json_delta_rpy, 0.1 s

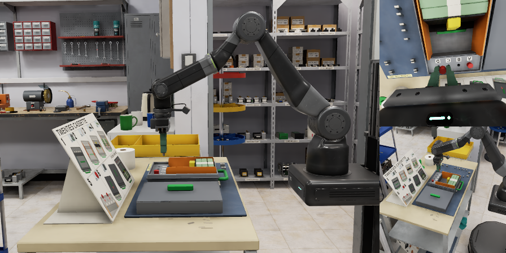R 651 -48 130, 0 0 -100, 1 100 0, 17. Base. Camera 550 1384 413, 0 -99 -14, -100 0 -1

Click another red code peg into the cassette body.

{"arm": {"position": {"x": 5.1, "y": 5.0, "z": -6.5}, "grip": 0.00}}
